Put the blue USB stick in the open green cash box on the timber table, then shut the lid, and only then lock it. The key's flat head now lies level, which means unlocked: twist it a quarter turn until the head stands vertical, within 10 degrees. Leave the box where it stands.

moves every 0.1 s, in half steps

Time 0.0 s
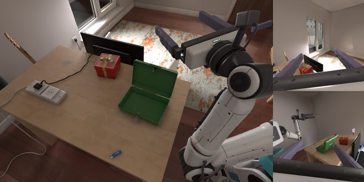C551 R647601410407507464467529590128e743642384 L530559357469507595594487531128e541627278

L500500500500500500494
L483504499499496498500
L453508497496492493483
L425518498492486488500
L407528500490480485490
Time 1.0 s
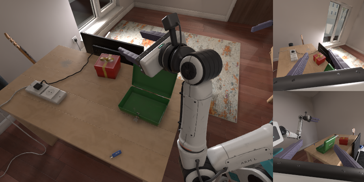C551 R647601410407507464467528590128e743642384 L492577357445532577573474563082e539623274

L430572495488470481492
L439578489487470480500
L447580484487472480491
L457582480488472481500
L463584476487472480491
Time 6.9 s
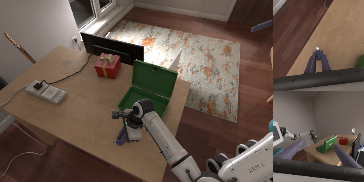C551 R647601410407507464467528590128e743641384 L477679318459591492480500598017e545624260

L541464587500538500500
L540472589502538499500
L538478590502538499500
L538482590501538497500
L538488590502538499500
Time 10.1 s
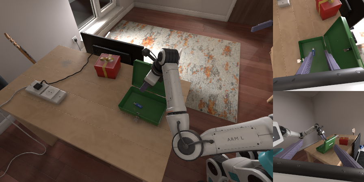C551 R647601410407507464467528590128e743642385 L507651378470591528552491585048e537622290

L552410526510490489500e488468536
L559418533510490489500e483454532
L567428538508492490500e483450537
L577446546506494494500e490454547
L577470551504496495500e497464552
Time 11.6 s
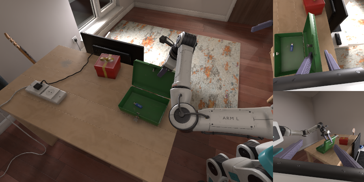C551 R647601410407507464467529590128e743642384 L530651401476591533544480588048e536614308

hold
hold
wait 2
L494494490505500497496
L488490477510500494500
L480484461517502487500
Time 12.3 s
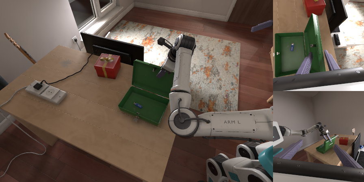C551 R647601410407507464467528590128e743642384 L528650398479590539543473586044e534613303

L475482450526502481500
L468486438529502479500
L467492433528502480500
L473498439526504481500
L476502444523504481500e520340416
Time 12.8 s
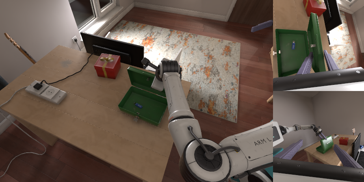C551 R647601410407507464467528590128e743642384 L521647381497579561538444574044e532590268

L473506446524504482500e528378447
L466512446524502485500e525440458
L466520446521500484500
L471526447523502483500
L473532446525504484500
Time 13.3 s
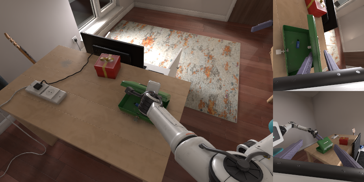C551 R647601410407507464467528590128e743642384 L513652366509563577529424558044e538576256

L476544447525506484500
L477556448526506481500
L480562454526506481500
L482560464524506485500
L485550472518504491500
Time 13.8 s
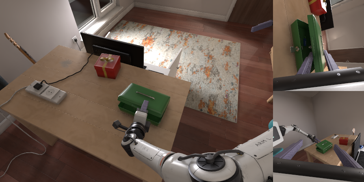C551 R647601410407507464467528590128e743642384 L507666355521542588519410539044e535587259

L487540475513502494500
L488526474507500496500
L488518474
L487510473500500500500
L483504466
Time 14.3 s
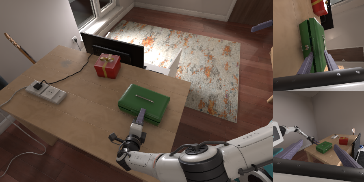C551 R647601410407507464467528590128e743642384 L503673347523535591516407532044e533593266

L481502462
L483500466
L489500476
hold
hold
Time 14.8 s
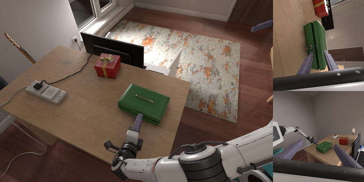C551 R647601410407507464467529590128e743642384 L500673340523536590516407532044e533594266

hold
L490514495503496501490
L481528488506494501478
L473544496507490500500
L470552505509488499500
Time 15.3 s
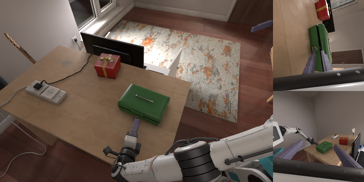C551 R647601410407507464467528590128e743642384 L495680340518532593515405529022e532600271

L481544519
L496528531503496501500
L502514532
L504510526
L504506521
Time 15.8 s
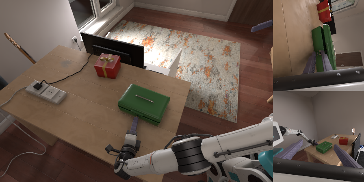C551 R647601410407507464467528590128e743642384 L494686347516529594514405527022e533610278

L502504515
L500502507
hold
L500500500
L500500500498500501486
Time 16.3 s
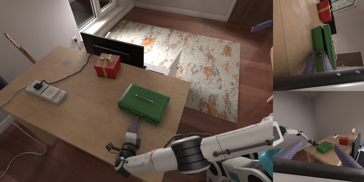C551 R647601410407507464467528590128e743642384 L495687348516530594514405527022e533610279

hold
hold
hold
L501496502502500499500
hold
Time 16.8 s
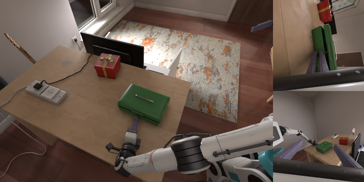C551 R646601410407507464467529590128e743642384 L494687348516530594514405528008e533610279

hold
L501498502496496483500
L501498502492494465500
L501498502489490453500
L501498502485486443500e499496513
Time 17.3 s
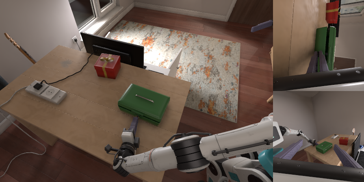C551 R646601410407507464467528590128e743642384 L495687348519531593485407534007e533611280

L501498502483484440500
L502498503481482441500
L502498503479482440500
L499498503477480441500
L499498503475480442500
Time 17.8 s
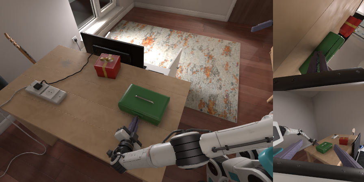C551 R647601410407507464467528590128e743641384 L495687348522538590434438542007e532608281

L499498503471480443500
L499500503469480444500
L500500500467480445500e497490499
L499500498465480444500
L501500497464482447500
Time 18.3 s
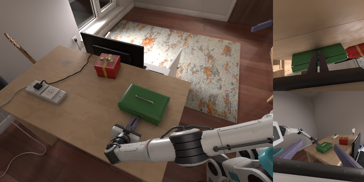C551 R647601410407507464467528590128e743641384 L495687348530552580408495538007e531604282

L501500497469484456500
L501500497476488466500
L501500497485494481500
hold
L499500498499498498500
hold
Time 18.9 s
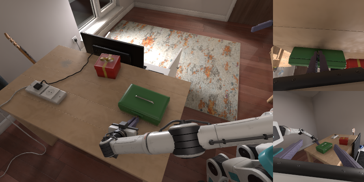C551 R647601410407507464467529590128e743641384 L495687348536556574407519531008e531606287

hold
hold
hold
L499500498499498498516
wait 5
L498496497
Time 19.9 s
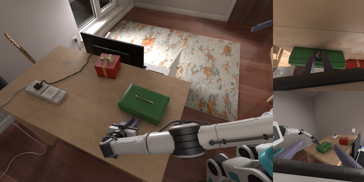C551 R647601410407507464467528590128e743641384 L495687348536557574407520531024e531606287

L495490489
L488482477
L481472462
L476464451
L476460447
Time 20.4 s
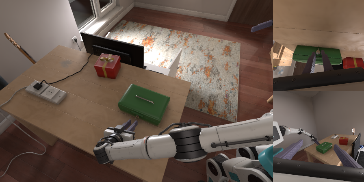C551 R647601410407507464467528590128e743641384 L491681340536557574407520530024e531605284

L481468460
L491484482
hold
hold
hold
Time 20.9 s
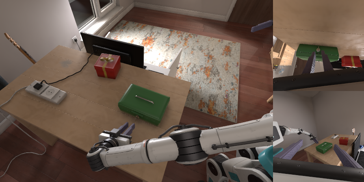C551 R647601410407507464467529590128e743641384 L488677334536557574407520530024e531605283

L500500500
hold
hold
hold
hold
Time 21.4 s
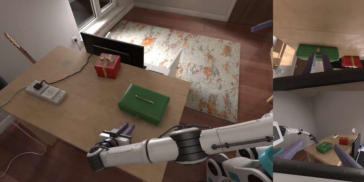C551 R647601410407507464467528590128e743641384 L488677334536556574407520531024e531606283

done
